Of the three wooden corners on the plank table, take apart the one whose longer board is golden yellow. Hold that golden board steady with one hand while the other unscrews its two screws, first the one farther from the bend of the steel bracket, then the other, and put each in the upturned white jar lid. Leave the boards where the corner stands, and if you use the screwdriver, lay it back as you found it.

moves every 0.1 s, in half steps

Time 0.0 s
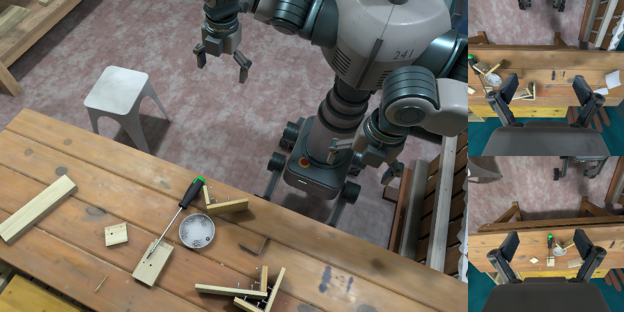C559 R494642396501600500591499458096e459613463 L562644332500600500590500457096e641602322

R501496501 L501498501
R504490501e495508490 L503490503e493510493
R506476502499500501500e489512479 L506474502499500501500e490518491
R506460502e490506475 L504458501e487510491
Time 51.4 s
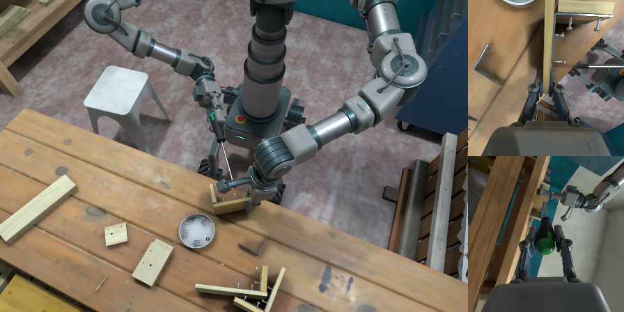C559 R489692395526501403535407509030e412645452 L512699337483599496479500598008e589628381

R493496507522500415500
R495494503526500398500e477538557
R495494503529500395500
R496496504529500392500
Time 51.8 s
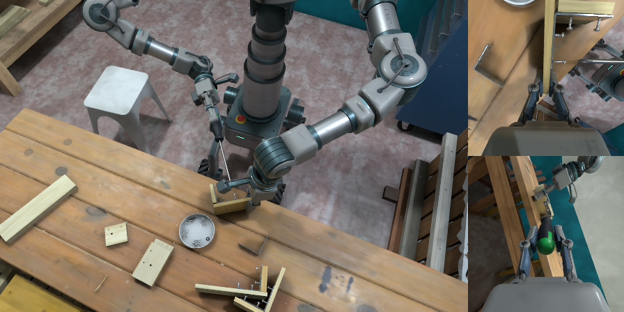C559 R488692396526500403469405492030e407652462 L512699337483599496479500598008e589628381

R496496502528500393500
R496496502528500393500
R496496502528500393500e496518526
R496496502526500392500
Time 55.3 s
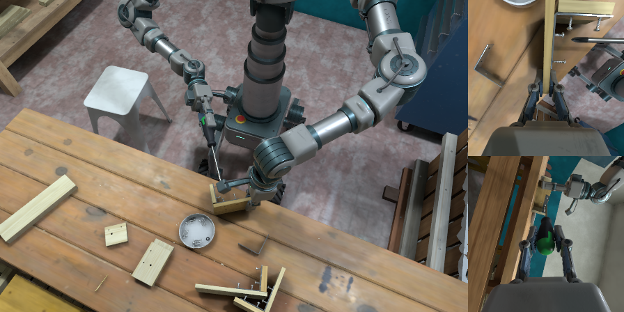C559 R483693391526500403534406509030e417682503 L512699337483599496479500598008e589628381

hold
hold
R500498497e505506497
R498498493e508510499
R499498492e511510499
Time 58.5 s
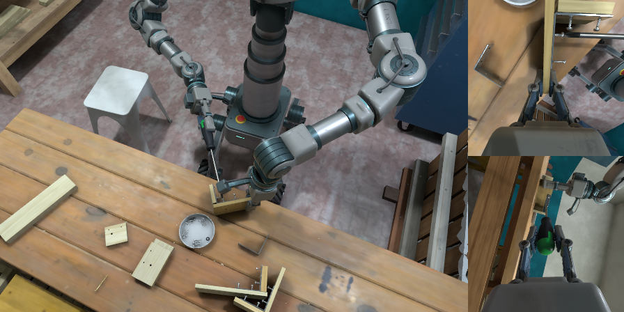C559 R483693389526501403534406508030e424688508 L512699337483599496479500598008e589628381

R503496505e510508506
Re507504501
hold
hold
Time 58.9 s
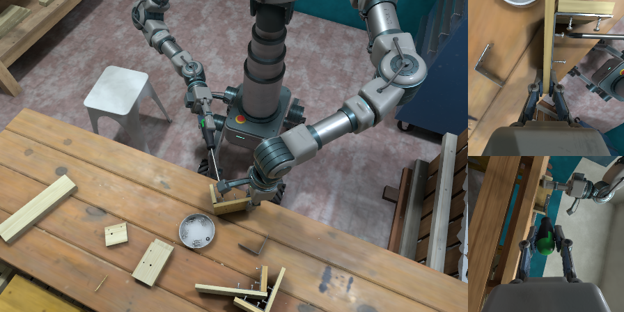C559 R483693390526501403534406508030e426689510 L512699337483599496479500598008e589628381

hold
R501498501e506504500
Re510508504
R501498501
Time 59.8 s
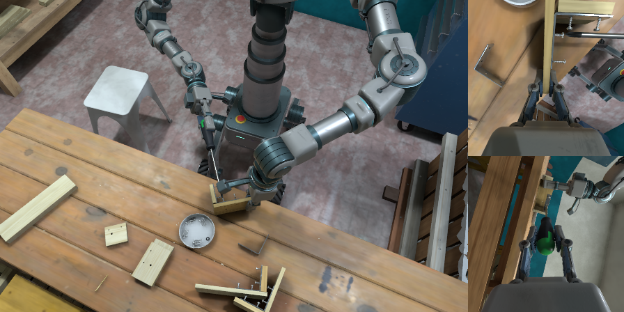C559 R483694390526501403533406508030e428690511 L512699337483599496479500598008e589628381

hold
hold
hold
R501494501
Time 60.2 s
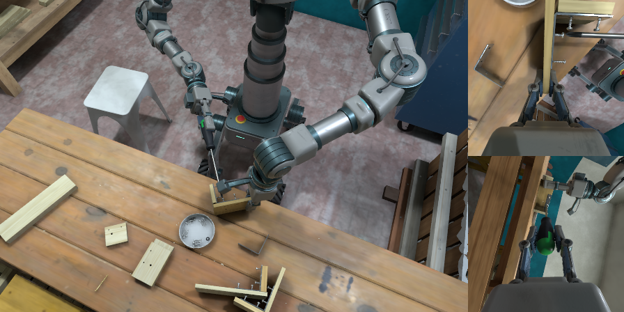C559 R483694390526501403534406508030e428691511 L512699337483599496479500598008e589628381

R503494500
R503496500
R503498500
R503496497
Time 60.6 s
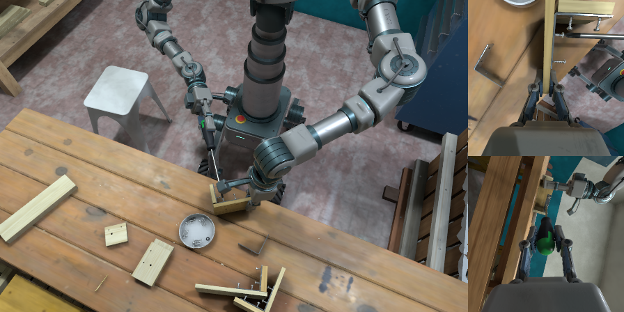C559 R483694389526501403534406508030e428691511 L512699337483599496479500598008e589628381

R504496496
hold
hold
hold
R502496494
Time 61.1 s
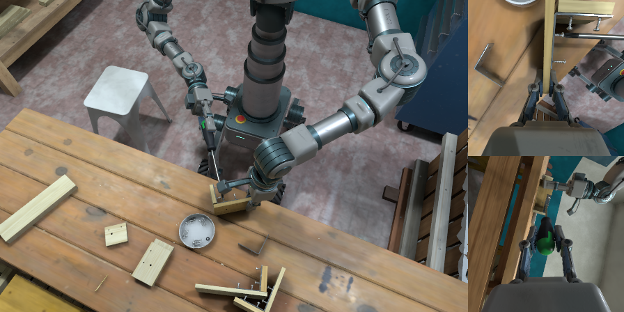C559 R483694389525500403534406508030e429691510 L512699337483599496479500598008e589628381

R506494487499498507500
R505496488489498546500
R502498494477498586500
R501498496474498605500e455466452
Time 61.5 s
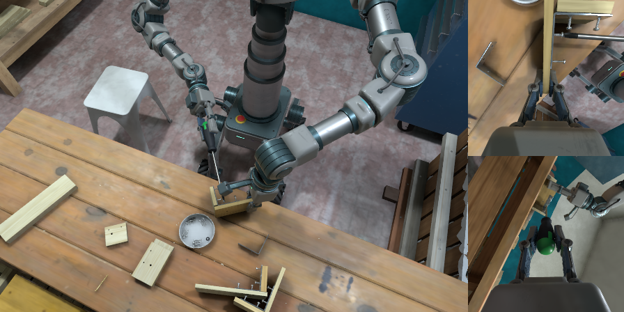C559 R484694387525501403555417513030e425689506 L513699336483599496477500597008e589628381

R501496496473498609500
R500496494473496609500e460464451
R500496494473496609500
R500494494471496611500
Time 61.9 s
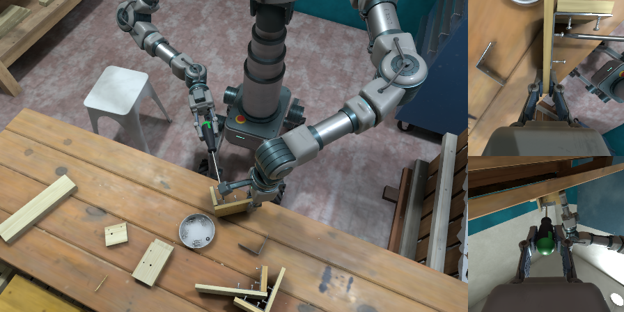C559 R483694387523502403597497522030e416682497 L513699336483598496477500597008e589628381

R501494496471496611500e475470459
R502494494473496609500
R502494494473494609500
R502492494473494609500e481470464
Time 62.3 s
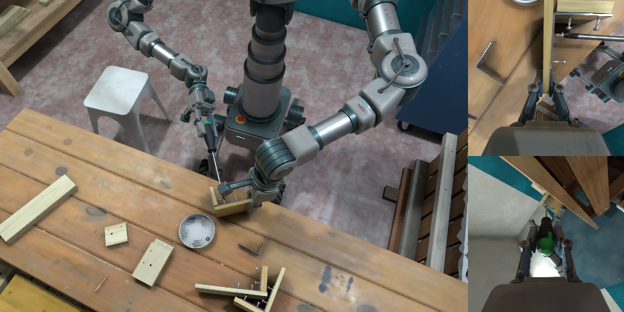C559 R482694387522500402566573515030e412676491 L513699336483599496477500597008e589629381

R503492497473496612500e482468463
R501494496473498612500e486472464
R502494494473498609500
R502492494473498609500
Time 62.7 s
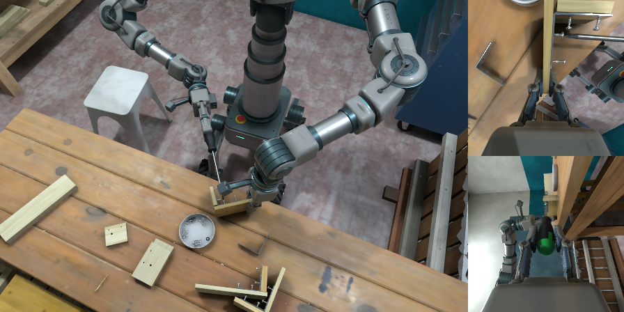C559 R482693387522499403500600499030e409671485 L513699336483599496477500597008e589628381

R504492496473498609500e492476466
R504492496470498610500e494474465
R504492496470498610500e497476468
R507490495470498610500e495478469
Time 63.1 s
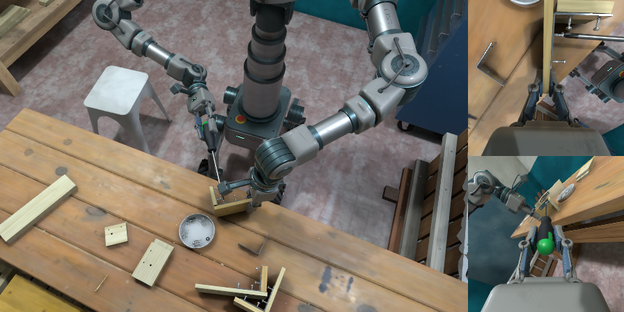C559 R482693387523500403421558481030e407666480 L513699336483598496477500597008e589628381

R508490497470498610500e497478468
R508492497468496608500e498476469
R508492497468494608500e498474469
R508492497470494610500e498476469
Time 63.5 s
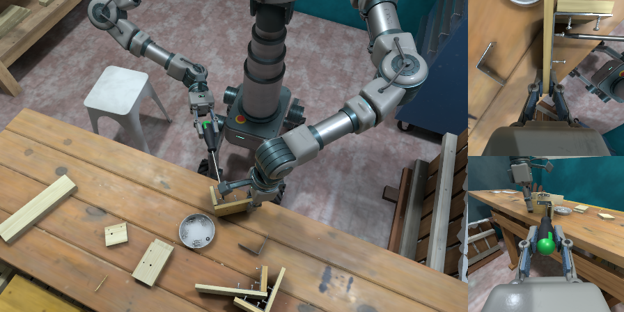C559 R483692388523499403405477478030e406661474 L513699336483598496477500597008e589628381

R510494495471494611500e499474467
R508496497471494611500e501472466
R508498497471496611500e502472464
R508498497473496609500e504472466
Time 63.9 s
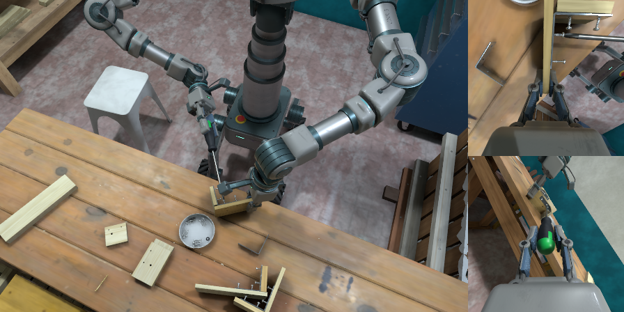C559 R483693388524499403446417487030e406657468 L513699336483599496477500597008e589628381

R507498495473496609500e504470466
R504498496473496609500e505470464
R502498494474498602500e509464457
R502496494483498565500
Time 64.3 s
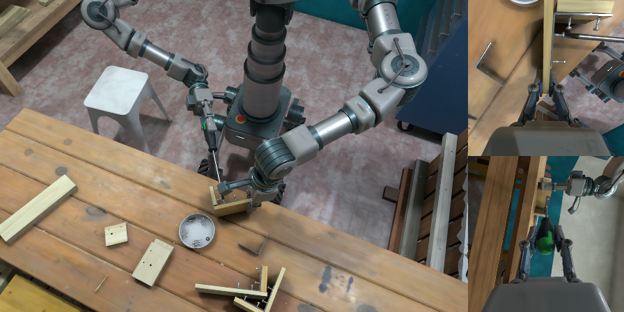C559 R484694388525502403533406507030e407650461 L513699336483598496477500597008e589628381

R502494494492498525500
hold
hold
R501494501e501494493
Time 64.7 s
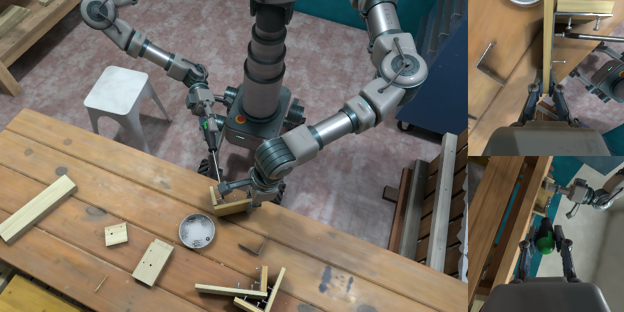C559 R484694388525502403542410509030e407649460 L513699336483598496477500597008e589628381

R500492506499498492500e500494497
R502492504509498454500e496506510
R501490501520498414500e493518523
R501492499525500396500e493524529
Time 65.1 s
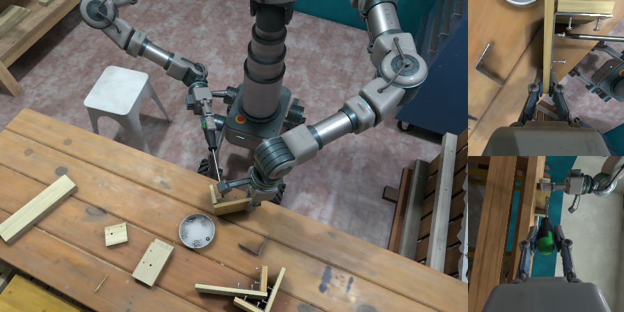C559 R484693389526501403509400501030e406651462 L512699337483599496478500598008e589628381

R501492499528500393500e496524529
R499494499528500393500e497524527
R497496500529500392500
R499496499530500393500
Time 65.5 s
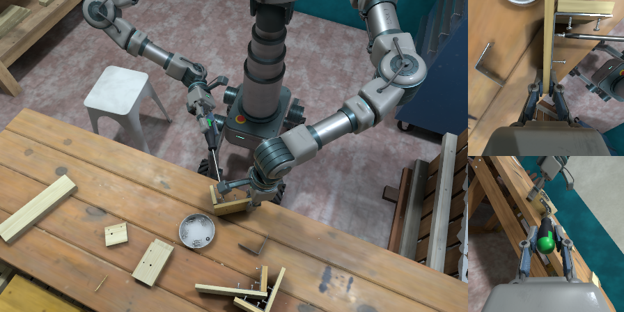C559 R483692389526498403434427484030e405656469 L513699336484599496478500598008e589628381

R499498499530500393500e500518521
R499498499532498392500
R500498500530496393500
R501500501530496393500e501518520
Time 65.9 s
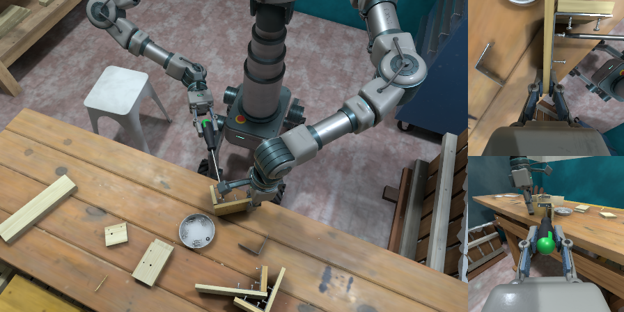C559 R482692388524498403403503476030e406661475 L513699336484599496478500598008e589628381

R503500500529496392500
R501498499529496392500
R501498499529496392500e504514520
R503498500529498392500
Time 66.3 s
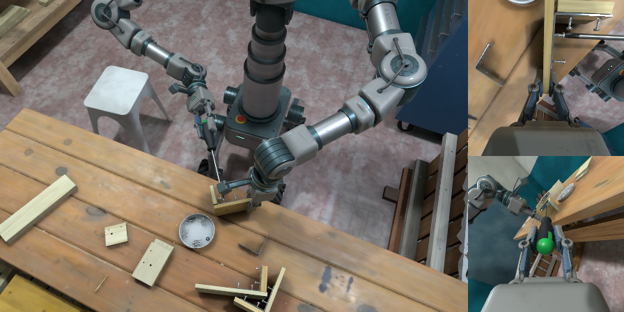C559 R482692388523499403431570483030e406666480 L513699336484599496478500598008e589628381

R503500500529498392500
R503500500527498391500e507518517
R503500500529498392500
R504500501529498392500
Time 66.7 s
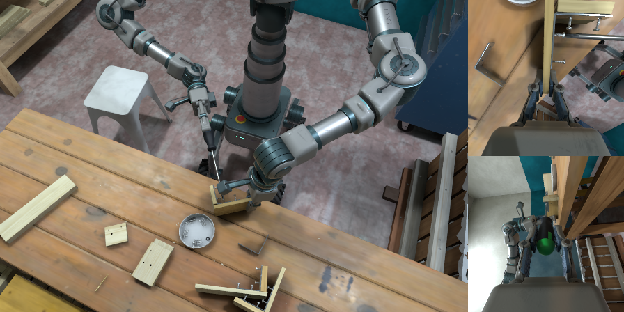C559 R482693388522499403506600501030e408670485 L512699336484599496478500598008e589628381

R504500501529498392500e510520519
R506500500529498392500
R506500500530498393500
R507500501530498393500e512516519
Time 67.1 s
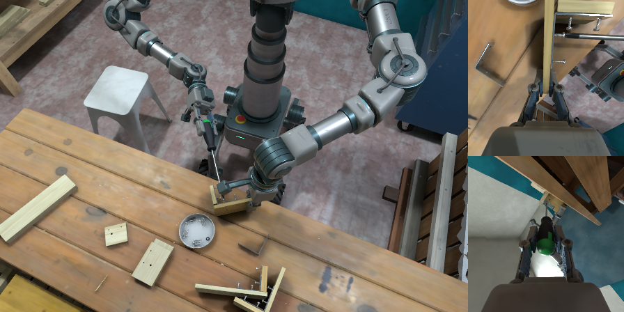C559 R482694388522500403577562517030e411675491 L513699336484599496478500598008e589628381

R507500501529496392500
R507500501529496392500
R507498501530496393500e515520522
R507496501529496392500
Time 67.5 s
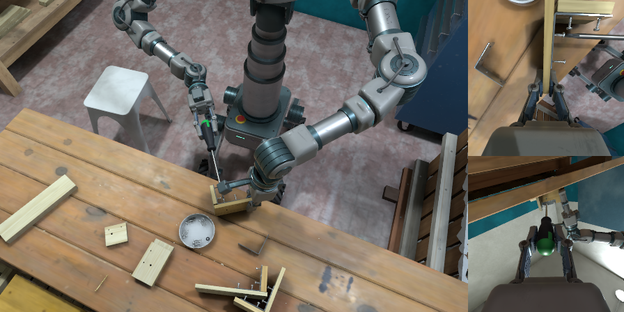C559 R483694388523501403593472522030e415680497 L513699336484599496478500598008e589628381

R507494501527496391500e523524526
R507492501527496391500
R506492500525498399500e552542544
R503494500515498438500e549538538
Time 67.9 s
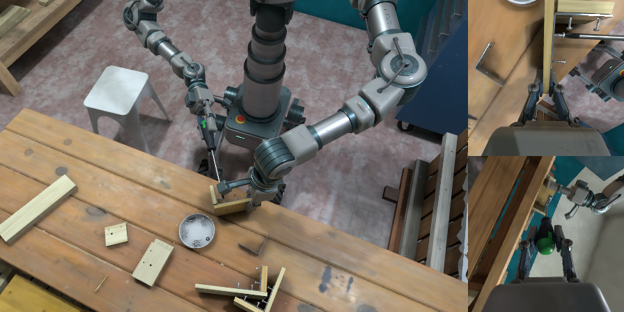C559 R483693389525501403550414512030e422687505 L513699336484599496478500598008e589628381

hold
R503496500501500496500
hold
hold
